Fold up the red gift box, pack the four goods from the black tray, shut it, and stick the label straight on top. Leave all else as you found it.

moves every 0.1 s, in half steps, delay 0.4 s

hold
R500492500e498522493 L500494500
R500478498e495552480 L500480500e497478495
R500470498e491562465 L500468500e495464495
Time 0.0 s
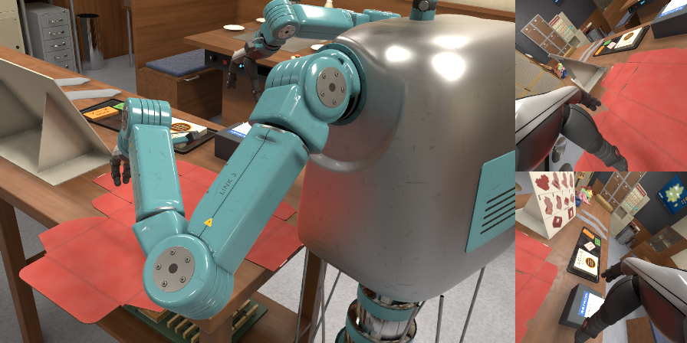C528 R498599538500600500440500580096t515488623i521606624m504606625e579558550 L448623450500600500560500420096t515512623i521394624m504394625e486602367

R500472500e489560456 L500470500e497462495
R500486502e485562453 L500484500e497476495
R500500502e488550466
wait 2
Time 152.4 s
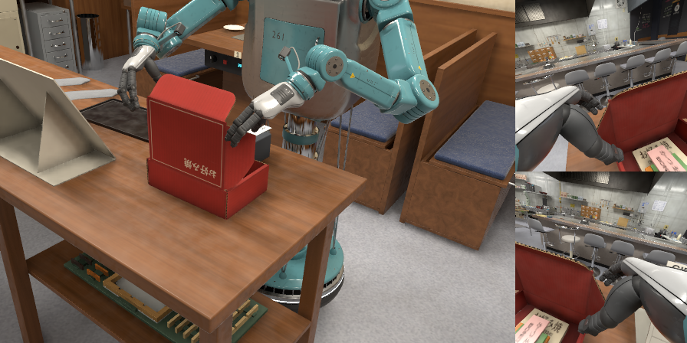C528 R443601519537586464446488417080t515499624i521595625m504594626e433592625 L500601481453586521557511581080t515501624i521406625m504406625e599591519

R496470483478430536500 L484472492459570508500
R498470483478432536500 L485472492459570508500
R500472485479436534500 L487474493461564507500
R501484490486458521500 L491482496474540504500
R501494496 L496494499489516501500
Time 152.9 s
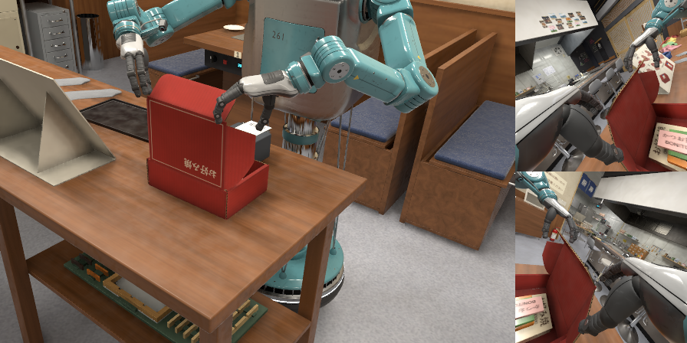C528 R441593515527592471512467407080t515499624i521595625m504594626e428581620 L497593478463592514591534524080t515501624i521406625m504406625e594582513

hold
hold
R498500500500500500500
hold
R500500500
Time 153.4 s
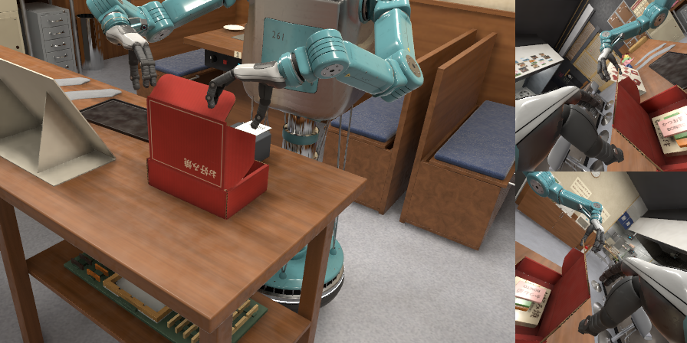C528 R441588513521593468552462423080t515499624i521595625m504594626e429576611 L495588476463593508590538480080t515501624i521406625m504406625e584575510

R502516499 L498516501
R504544493502500500500 L491542502500498498500
R507566487 L487564503
R508572485501500502500 L484570504500498498500
R518558494500506498500 L490558516502492500500
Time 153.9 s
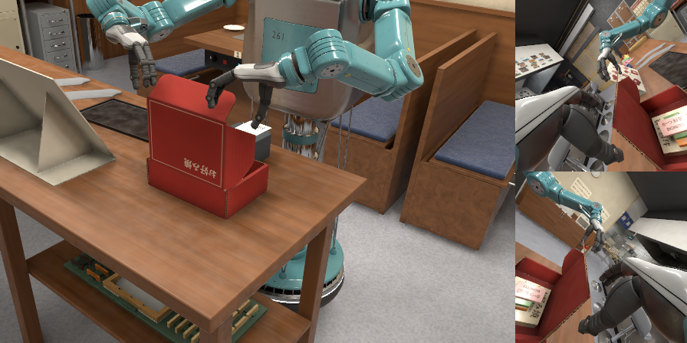C528 R441588513521592468552462423080t515499624i521595625m504594626e429575611 L495588476463593507591538481080t515501624i521406625m504406625e584575510

R534530511498520493500 L498532539507480506500
R551512519493528488500 L500512556509472513500
R562506516489528487500 L492506564508472517500
R558510517482518489500 L493510560501482519500
R546518528474504497500t502502500 L509518554492496523500
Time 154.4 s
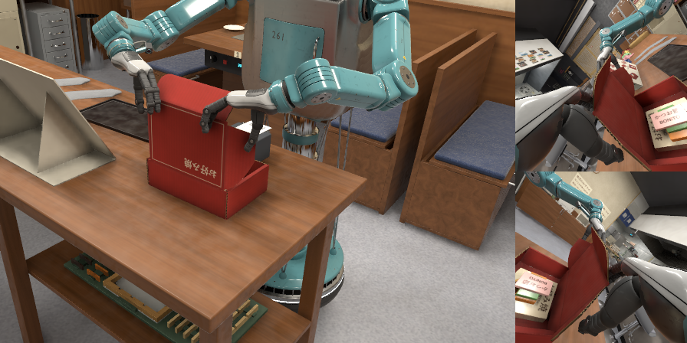C528 R445604511521592468546462420080t515499624i521595625m504594626e432584613 L492604480462592507592538489080t515501624i521406625m504406625e586584514

R538526539469494507500t502503501 L523526549483506525500t503497501
R532534543470490513500t503503501 L529534547478512523500
R530542543473488516500t504503501 L528542542474514520500t504497501
R527550540475488518500 L527550538475514518500t505497501
R519542530480490515500t504503500 L520542528480510513500
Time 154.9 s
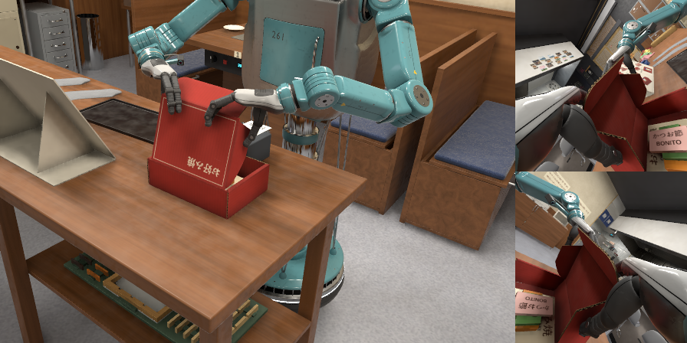C528 R457606516521585451534447422082t513497624i521595625m504594626e434594625 L492606493448585500585552499082t512503624i521406625m504406625e597595522

R509524515t503502500 L509524513t504497500
Rt502505501i500496501m500498500 L501508502498502501500
Rt501506501i500495501
Rt501507501m500497500
Rt501505501i500496500 L500500502
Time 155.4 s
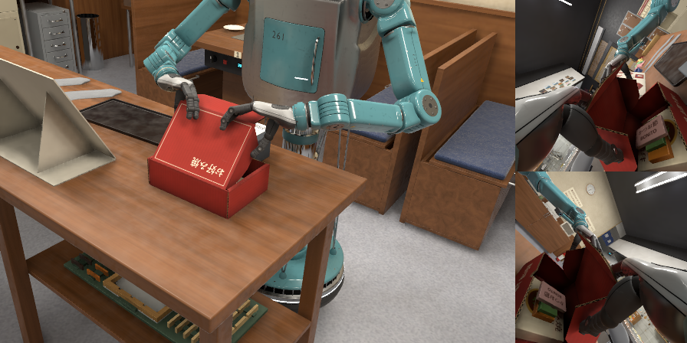C528 R463616526515575435548437439080t514499624i521595625m504594626e438602641 L498616502435575490575563479080t515501625i521406625m504406625e609604534

Rt501504500m500499500
Rt500502500i500498500
Rt500501500m500501500 Lt502497501
R501498502502500500500t501500500i501499500 L497498497
R502494509516508500500i501500500m500502500e496498499 L488484481497502497500
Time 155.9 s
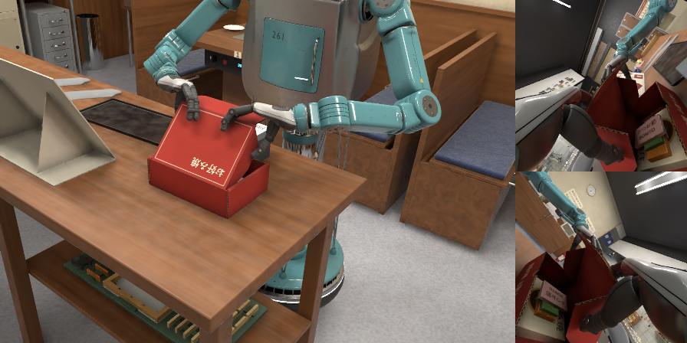C528 R463616525516575436548437439076t514501625i521593626m504591626e438602641 L498616502435575490575562479080t515501624i521406625m504406625e609604534

R500488516531520500500t501500500e501500496 L479468460493502496500
R496482517542526498500e502500484 L471466451487504493500
R493480513550528490500 L462488455478510482500
R492478508554528483500t501500500i500499500m500501500 L454510461470514474500t499500500
R493476502555526477500 L453520467466516473500t498502499
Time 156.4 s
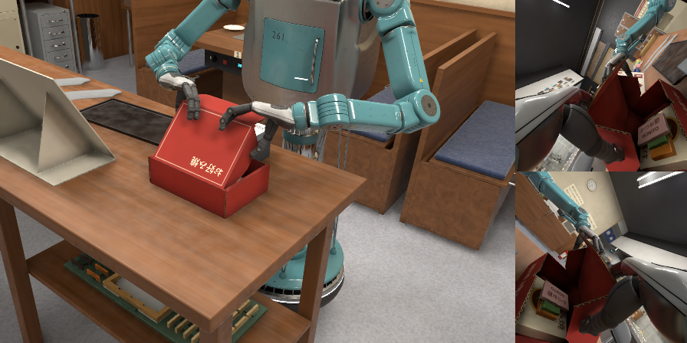C528 R464615528512582443544445429080t514499624i521595625m504593626e438602641 L496613498436576489576561476080t517501625i521406625m504406625e605602530

R496476501556522475500 L454526472464516472500
R496478501556520473500i500499500 L451534473464516470500
R496480501556522473500 L449546481470514474500t499501500
R496480499556522473500e495452431 L448562493479508484500
R506482493554522473500e500452434 L454578503489504493500
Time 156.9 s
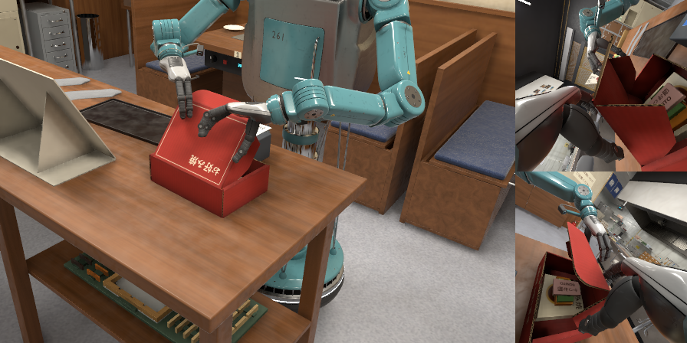C528 R462611531515597480521477405079t515500624i521595625m504594626e437599630 L487614489449583477581538456079t516499625i521406625m504406625e592595522

R521486483546524473500 L463588501
R543490470535526476500 L474578497498500500500
R567496455519526482500 L488544499
R587502444503526486500
R592506439494526492500t503506501
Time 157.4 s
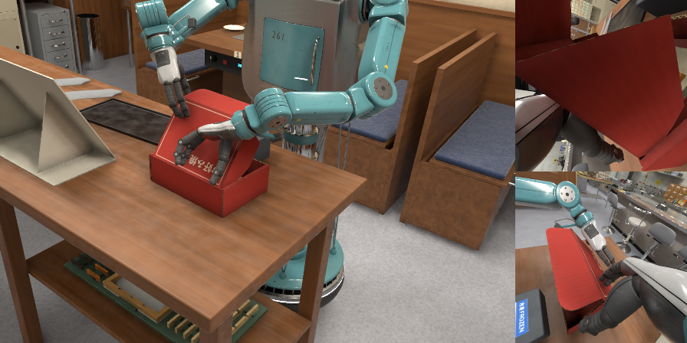C528 R463605532539589523501524403079t515500624i521595625m504594626e436587611 L474630485460585465581515443080t515501624i521406625m504406625e574591521

R585510443480520499500t513512503
R559520462461508515500t520521506
R530534487453494531500t515514503 L490504506
R511538499447484536500t505510501e501550552 Lt501500500
R504544491449474537500t501509501
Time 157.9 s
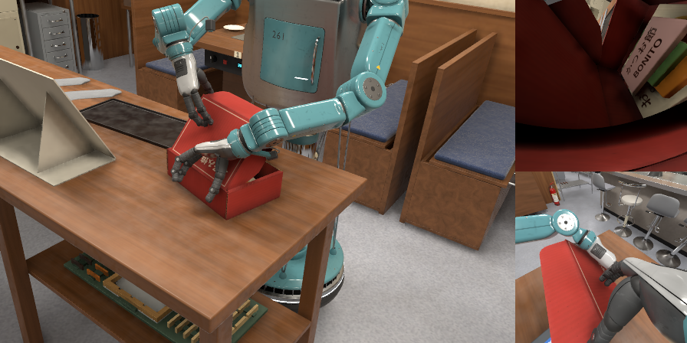C528 R484605519556581518484532407090t504489622i521594625m504594626e447588599 L473638484456584468579518441080t515501624i521406625m504406625e568592524

R503556482454464536500t498510501
R501560480460466535500t495511501
R503560495465480530500t493512501 Lt505499501
R508556508469496525500t492512501 Lt507498501
R509552521472510520500t490510501 Lt508498501
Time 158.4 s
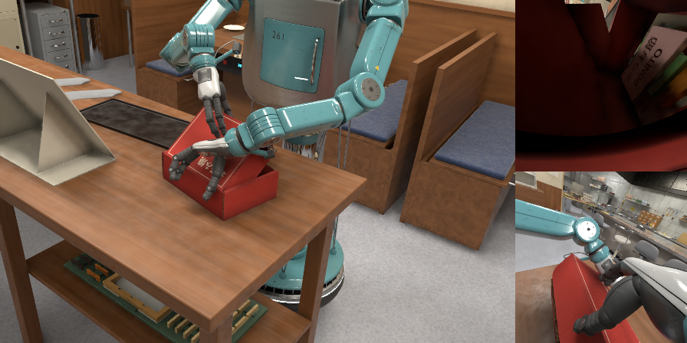C528 R488613516533594491495493400083t523496624i521594625m504594626e448596606 L472638485459584465580516442080t512501624i521406625m504406625e568593524

R508544525481512516500t491505501i500502500m500502500 Lt509498501
R508526518501502513500t492502501 Lt510498501
R509512513518490511500t494500501 Lt510498501
R514506512526484511500t494499500i500498501
R518508517529484509500t495500499m501498500 Lt509498501
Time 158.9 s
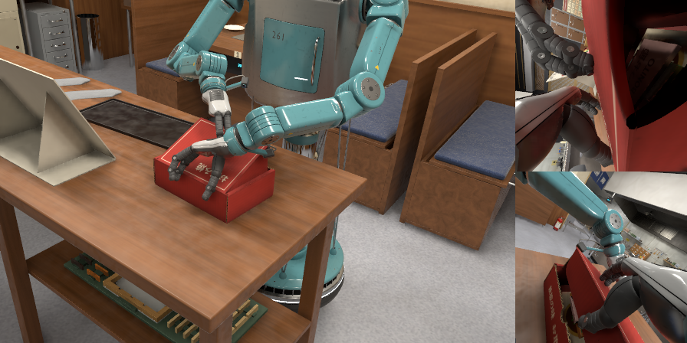C528 R489628517512594468506467406077t516504625i521597625m504595625e452607619 L472638485460584464581514443081t511502624i521406625m504406625e568592524

R523510522531486510500t499500499i501494501m501498500 Lt508497501
R525514523530488512500t501507501i501490502m501496501
R526516521528490511500t503514501i500487501m501493500 Lt501499500
R520516518524490510500t502496499i500502499m500498500 Lt495501499
R510508511515494506500i500506499 Lt494502499
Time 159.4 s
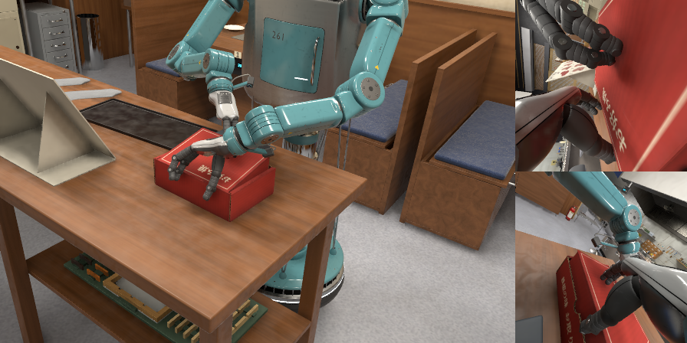C528 R493630522505599488517487402083t512500625i521597625m503599625e451603612 L472638485460585465581514443079t520500625i521406625m504406625e568592524

R503504503i501509499m500502500 Lt495502499
Ri500503500 Lt497501500
Rt500498500
Ri500499500m501501501
hold
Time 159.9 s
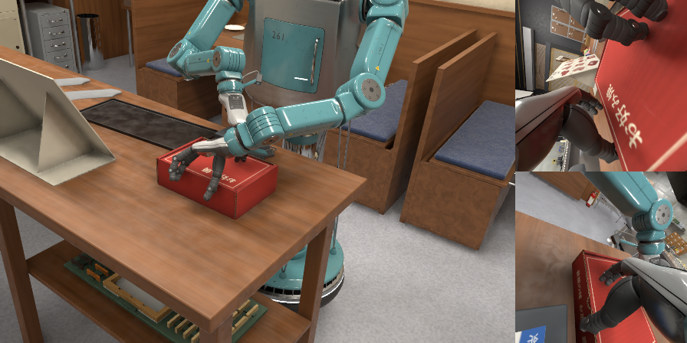C528 R497633526499600504523505403080t515500624i521595625m503596625e453601607 L472638485460584465581515443079t517500624i521406625m504406625e569593524

hold
hold
Rm502502500 L500500498
hold
L499500498
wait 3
R489458520496506501500t500505500i500495500m500496500 L508480500t500496500i500505500m500504500
R477420540491514502500t500511500i500489500m500490500 L515460500t500491500i500511500m500510500
R466432543480526505500t500512500i500487500m499488500 L521450499500498498500t500489500i500513500m500512500
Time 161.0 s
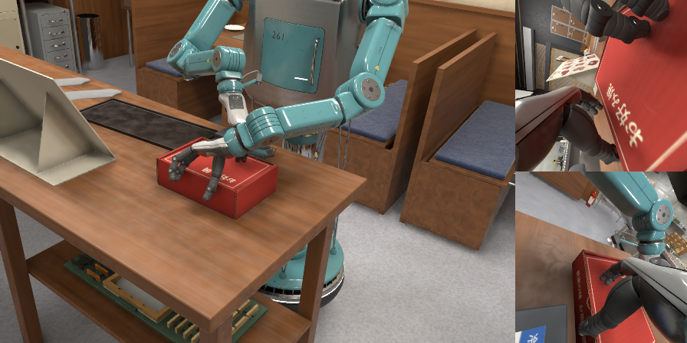C528 R497633526499600504523505403084t515497624i521596625m505596625e453601606 L472638485460584465581515444080t515501625i521406625m504406625e568593524

R463472540471536507500t500512500i500488500m499488500 L521452499503498495500t500489500i500513500m500512500
R461496538467542506500t500511500i500488500m499488500 L525456498508496492500t500490500i500512500m500512500
R462502536467542506500t500511500i500488500m500488500 L530458497511496488500t500490500i500505500m500505500
R462504534467542508500t500510500i500488500m500488500 L532464496512494485500t500491500i500505500m500505500
R464504534467542508500t500509500i500495500m500493500 L532468496515492481500t500498500i500503500
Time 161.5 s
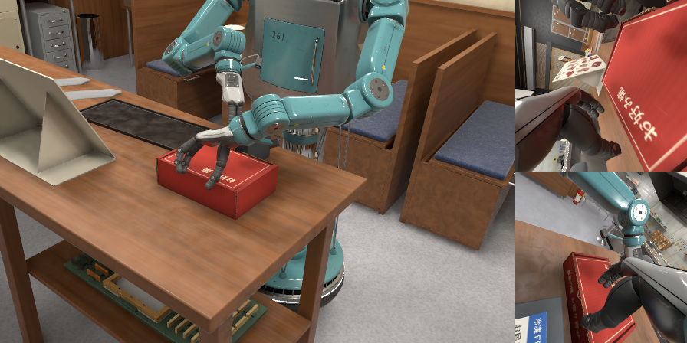C528 R491621532496600495509495401063t515508624i521585625m504586625e449600611 L475630485461585464582514444060t515492625i521418625m504417625e573592522

R464506534467542508500t500504500i500496500m500495500e518526560 L530474495516492479500t501489497i500511498m500507498
R464506534467544508500t500503500i500498500m500497500e521524557 L530474495515492481500t500500499i500501500m500501500
R464506534467544508500t500499500i500499500m501500500 L530476495517492482500t500489498i500505499m500504499
R467504531469540509500t501508498i500495499m500497499 L528478497515494481500t499503501i500495501m500498501
R479504519480524505500t500502500i500499500m500499500 L517486496509496488500
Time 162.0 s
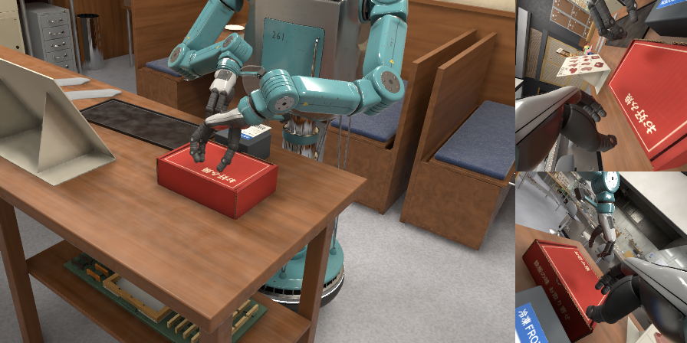C528 R481622541484594469473466410032t515523624i521570625m504570625e450609629 L483621484474593473586509450038t515480625i521428625m504426625e577586517

R492502506491510502500t500505499i500497499
Rt501511498i500493498m500496499
Rt500499500i500502500m500500501
Rt500496501m500501500
hold
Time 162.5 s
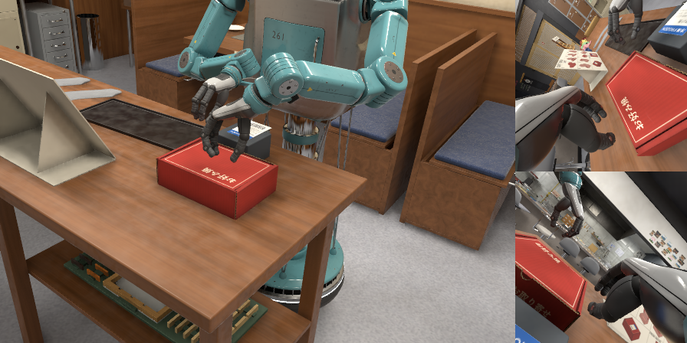C528 R473622547467583455451444433024t515527624i521566625m504567625e456615642 L490616484488598483590503456035t515478624i521428625m504428625e576580514

Ri500502501m500501500 B499500500
B493502500
B482506500
B469511500
B458515500
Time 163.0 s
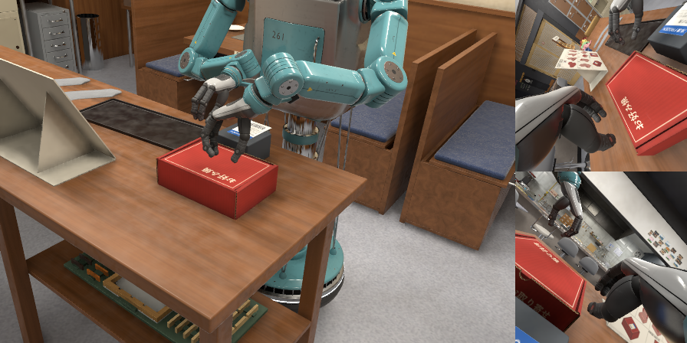C528 R473622547467583455451444433025t515527624i521567625m504567625e456615641 L490616484488598483590503456036t515478624i521428625m504427625e576580514

B450517500
B445519500
B442520499
B443520499
B447519500
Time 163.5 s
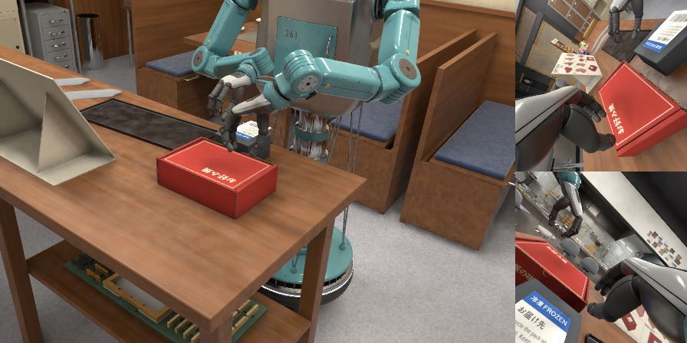C528 R485622557467583455451444433026t515526624i521568626m504568625e467615649 L503616493488598483590503456036t515478624i521428625m504427625e586580522

B454516500
B463513500
B474509500
B486505500
hold
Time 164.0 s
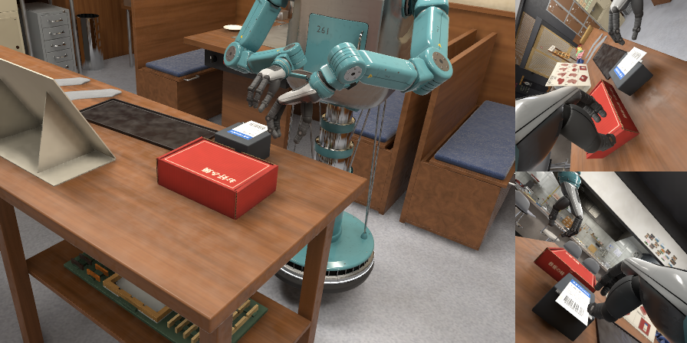C528 R513622579467583455451444434026t515526624i521568626m504568625e497615673 L530616515488598482590503456036t515478624i521428625m504427625e616580545

hold
hold
hold
L501498502
hold
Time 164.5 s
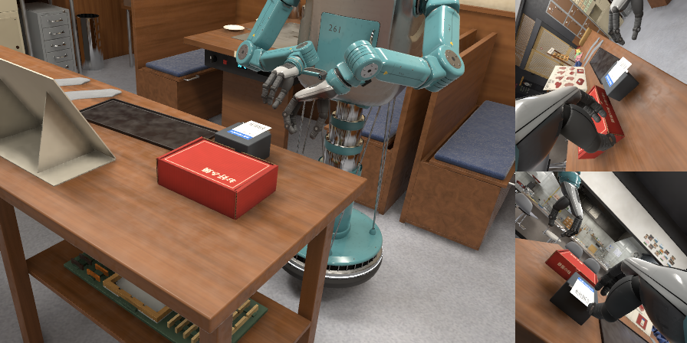C528 R519622583467583455451444433026t515526624i521568626m504568625e503615678 L536616520488598482590503456036t515478624i521428625m504427625e623580550

hold
R496522493492500506500
R489542485484500513500
R487552480482500514500
R485550478482500514500
R480538472487498509500
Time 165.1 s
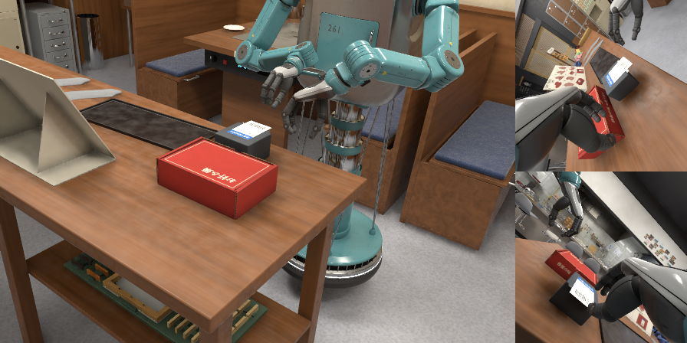C528 R519623583467582454451443434026t515526624i521568626m504568625e503615678 L536616520488598482590503456036t515478624i521428625m504427625e622580550

R475522467493498504500e490494481
R474506466
R480500472
R489498485500500500500
R497498495
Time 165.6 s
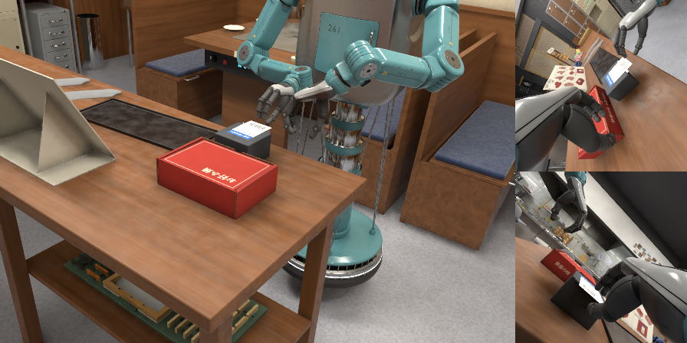C528 R514634576459571444458430442026t515526624i521568626m504568625e503615678 L536616520488598482590503456036t515478624i521428625m504427625e622580550

hold
Rt500503500i500497500m500497500
Rt500505500i500494500m500495500
Rm500495500
Rt500504500i500494500m500495500
Rt500504500i500494500m500495500
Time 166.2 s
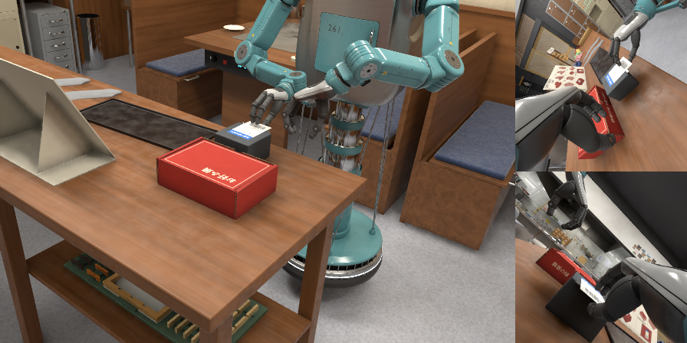C528 R511634571458571443458429443026t515526624i521568626m504567625e502614676 L536616520488598482590503456036t515478624i521428625m504427625e622580550

Rt500504500i500494500m500495500
Rt500504500i500494500m500495500
Rt500504500i500494500m500495500
Rt500504500i500494500m500495500
Rt500499500i500499499m500494500
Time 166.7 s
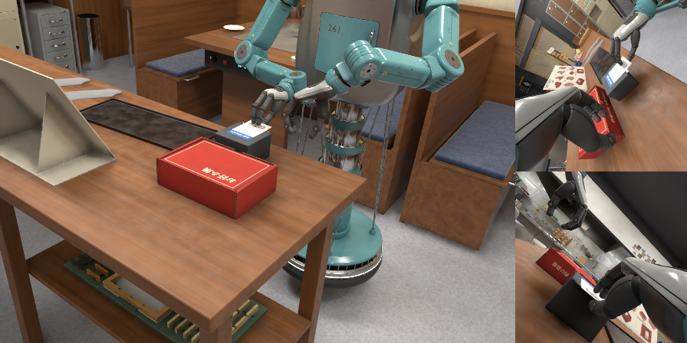C528 R511634572458571443458429443013t516532624i521560626m504560625e502614676 L536616520488598483590503456036t515478624i521428625m504427625e622580550

Rt500504499i499495498m500498499
Rt501510497i499493497m500498498
Rt501514496i499491497m500497497
Rt501512496m500496497
Rt501509497i499490496
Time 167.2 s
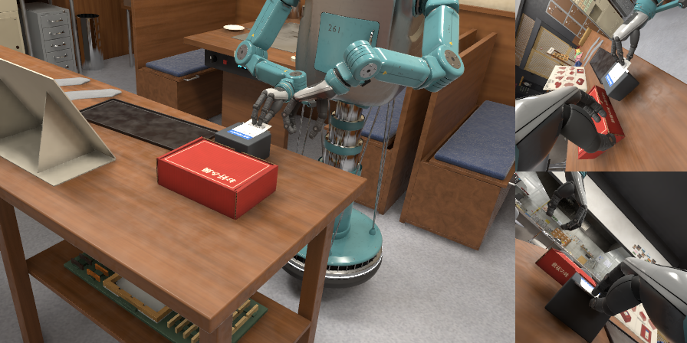C528 R511634572458571443458429443005t515534625i521554626m504554627e502614676 L536616520488598482590503456036t515478624i521428625m504427625e622580550

Rm501495498
Rm501496498
hold
R497496497
R494476492
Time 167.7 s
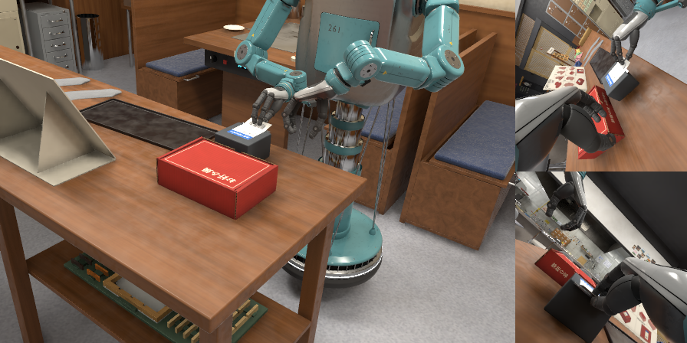C528 R511633571458570442458429444000t515539624i521553626m504554625e502614676 L536616520488598482590503456036t515478624i521428625m504427625e622580550

R490460489
R491452487
R491440487t500507498i500492497m500499501e485488480
R491418487e480486472
R498416477500500502500e488486460
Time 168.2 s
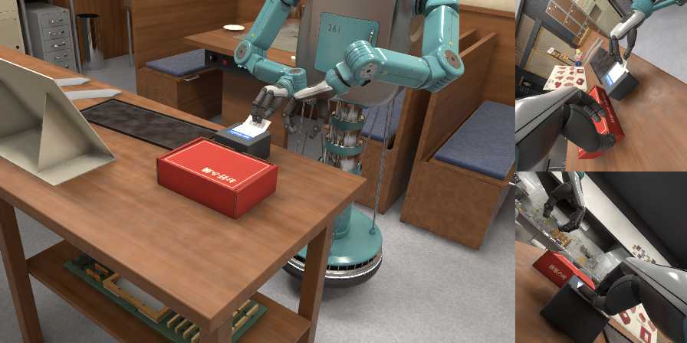C528 R510629570458571443458429443000t516539623i520551625m505552624e501614674 L536616520488598483590503456036t515478624i521428625m504427625e622580550

R509432455497498503500t501508497m500497499
R521460433495498503500
R531488419493498504500
R539506411493496504500
R542510410492496506500e541490428
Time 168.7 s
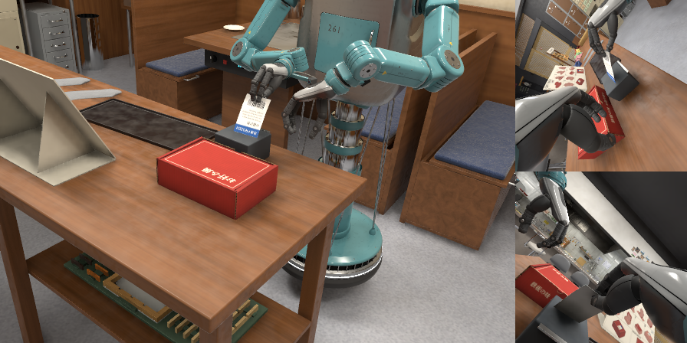C528 R509611564458570442459428443000t515539624i521550625m505552625e499611665 L536616520488598482590503456036t515478624i521428625m504427625e622580550

R532508430495496505500
R517504465
hold
hold
hold
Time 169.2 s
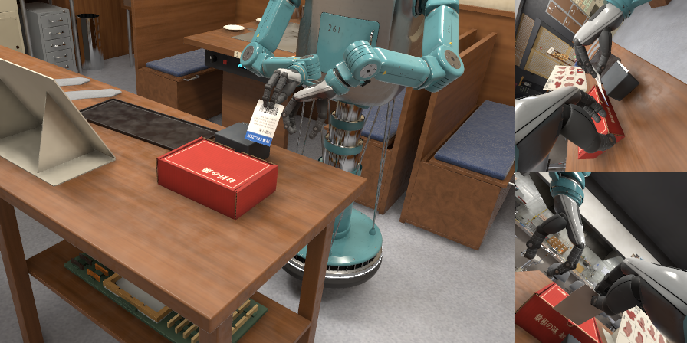C528 R518610544456565438463424446000t515539623i521550625m505552625e508610650 L536616520488598482590503456036t515478624i521428625m504427625e622580550

hold
hold
B504499500
B514496500
B528493499
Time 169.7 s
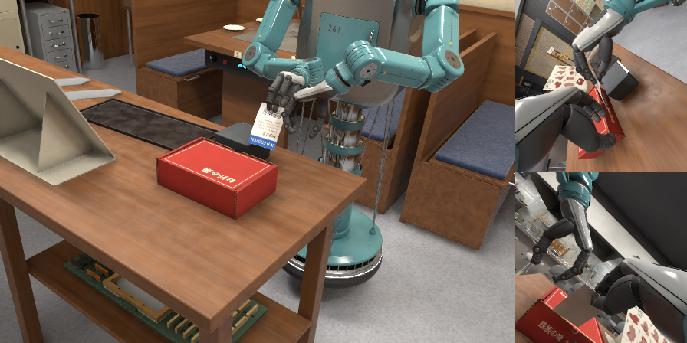C528 R519610541457565437464424447000t515539623i521550625m505552625e510609647 L536616520488598482590503456036t515478624i521428625m504427625e622580550

B541489498
B550487498
B555486499
B555486499
B550487499
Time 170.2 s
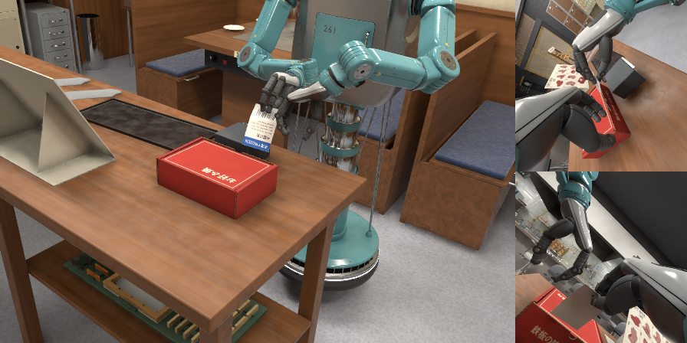C528 R513610536457564437464424447000t515539623i521550625m505552625e505609643 L530616514488598482589503455036t515478624i521428625m504427625e618580545

R500500500 B541489499
B529492499
B514496499
hold
hold
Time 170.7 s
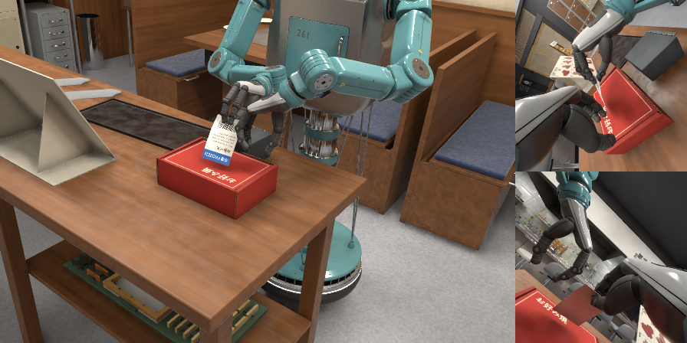C528 R489611516457565437463424447000t515539623i521550625m505552625e483609623 L507616494488598483589503455036t515478624i521428625m504427625e595580525

Ri499492497m500499500
hold
hold
hold
R500502500
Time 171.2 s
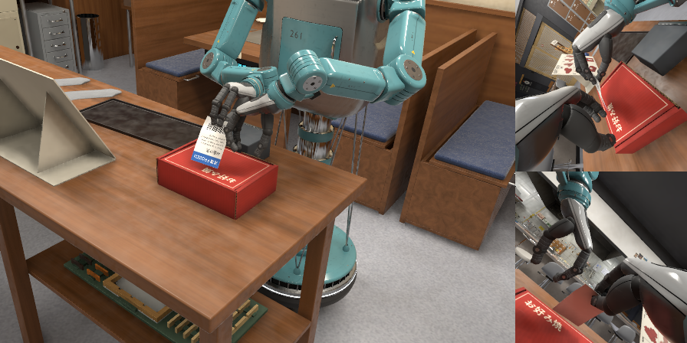C528 R485610513456565437463424447000t515539623i521550625m505552625e477609618 L503616491488598483589503455036t515478624i521428625m504427625e589580520

R500520500
R502538500500498500500
R509544506498498501500
R513544516
R515542520
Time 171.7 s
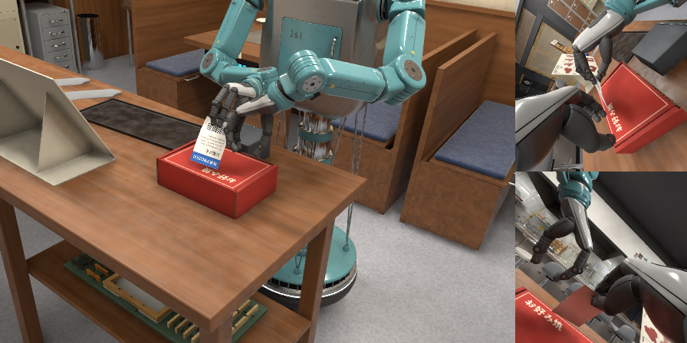C528 R485612512456565438463424447000t515539623i521549625m505552626e477609618 L502616491488598483589503455036t515478624i521428625m504427625e589580520

R513540520498500501500
R513540520
R513538520497500503500e504508516
R509524513
hold
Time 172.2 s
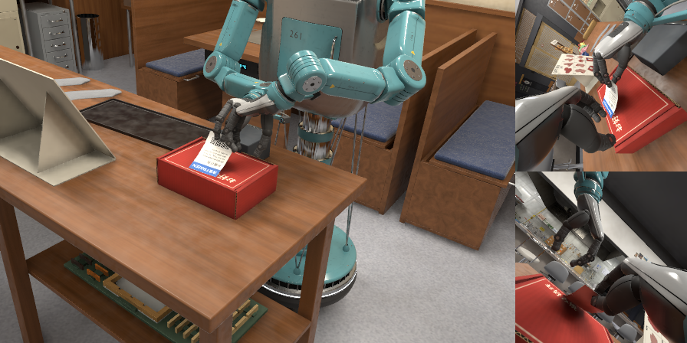C528 R488623516456563436464422448000t515539623i521549625m505552626e480613623 L502616491488598483589503455036t515478624i521428625m504427625e589580520

hold
hold
R502496500500504500500 L493504502
R502492499500510500500 L487508503
R505494495500518500500 L483508504498500501500
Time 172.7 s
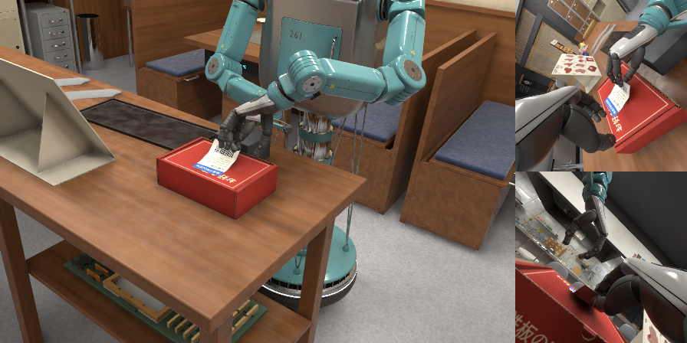C528 R490628519455561435466421449000t515539623i521549625m505552626e481614625 L502616491488598483589503455036t515478624i521428625m504427625e589580520

R510496494500522500500 L483508504
R509504498500518500500 L484508504498498501500
R504508499 L484508504
R500506500500504500500
R500502500 L496502501
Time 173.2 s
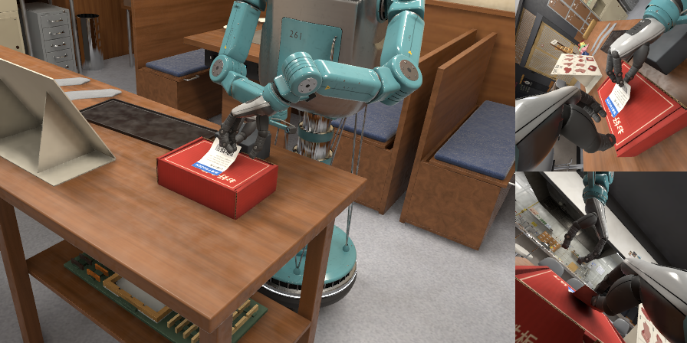C528 R491627518448561440460421453000t515539623i521549625m505552626e487614621 L499618492488598482589503455036t515478624i521428625m504427625e586581521

hold
L500500500
hold
hold
L469506517500500502500
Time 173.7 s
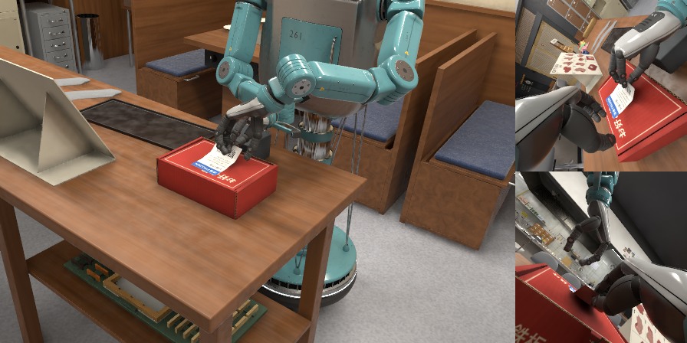C528 R491628518446561443458421455000t515539623i521549625m505552626e490614620 L497619492487597481590503455036t515478624i521428625m504427625e585581521

L437514536498500501500
L420518546496500501500
L425524543
L446546532497500503500
Rt501508498m500498499 L468566519
L488560507
L498536501
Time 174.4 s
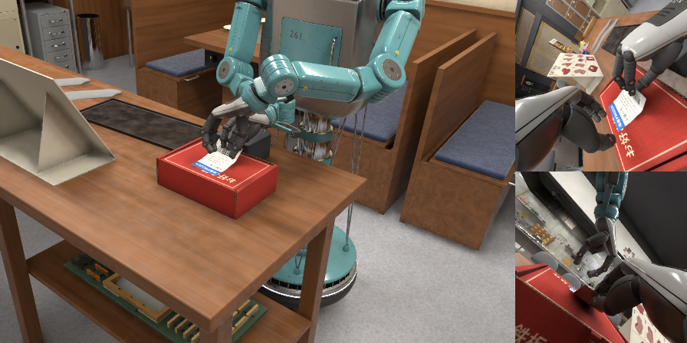C528 R491628518446562443458421455000t515539623i521549625m505552626e490614620 L486621498487597480589503455036t515478624i521428625m504427625e577581524

L500516500
L502514500
L504502501
L507492506503500497500t501500501
L515490520510500492500t502500501i501499501
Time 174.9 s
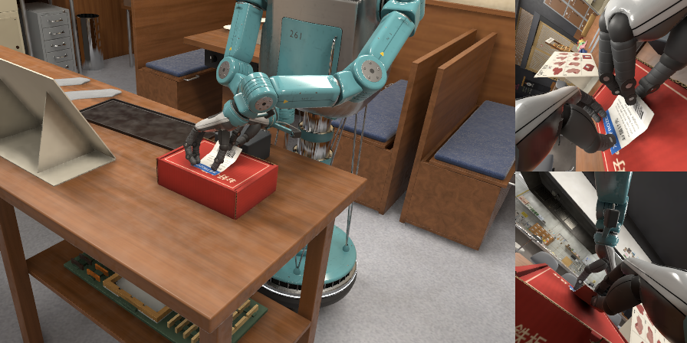C528 R491628518446561443458421455000t515539624i521549625m504552625e490614620 L478632502485596478589504455036t515478624i521429625m504427625e569584530

L523498531517500490500t501500500
L519518523513500491500
Rt501507498i500493498 L508532510
Rt500502499i500498499m500499499 L503530505502500499500i500500499
Rt500500499i500501500m500501500
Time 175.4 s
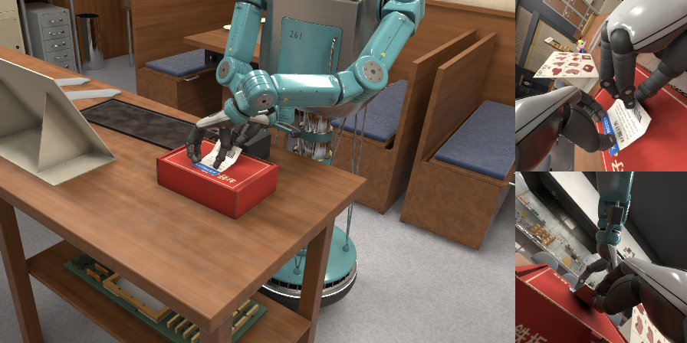C528 R491628518446562443458421455000t515539624i521549625m504552625e490614620 L480631506489598483590503456036t515479625i521427626m504427625e571585529

Rt500499500i500502500m500502501 Li500499500
Rt499500499i500503500m500503500
Rt500500499i500504500m500504500 Lt502495500i500503500m500502500
Rt500497499i500508500m500508500 Lt503490499i500505499m500504499
Rt500494499i500511500m500509500 Lt503488498i500507499
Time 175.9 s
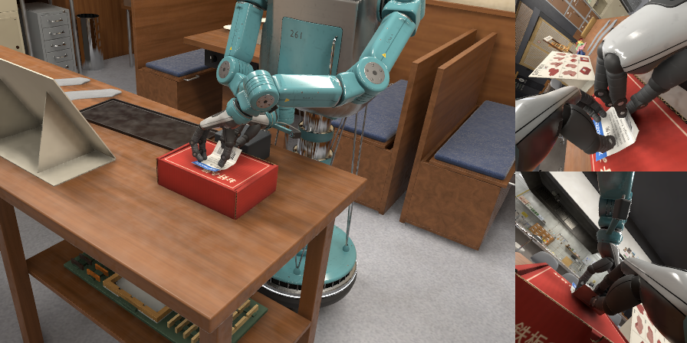C528 R491629518446562443458421455000t516536624i521549625m504552625e490614620 L482632508491599486590503456037t513480624i521428625m504427625e571585530

Rt499494499 Li500506499
Rt500495500i500506501 Lt503491499i500503500
Rt500498500 Lt502497500i500500501m500499500
Lt502500501i500498501m500498500
Rt500501500 Lt502501501
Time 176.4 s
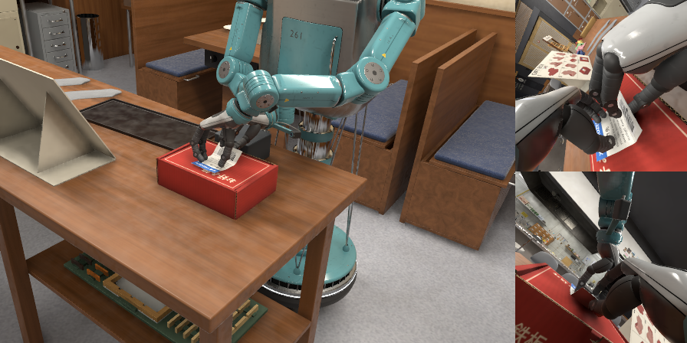C528 R491628518445561443458421455017t515528624i521559625m504561625e490614620 L482633508491599486590502456032t513478624i521431624m504431625e571585530

Rt500502500 Lt502502501i501497501
R502500500 Lt502503501i501496501m500499501
R508502510t500503500 Lt502504501
R513502520
R520500528t500504499
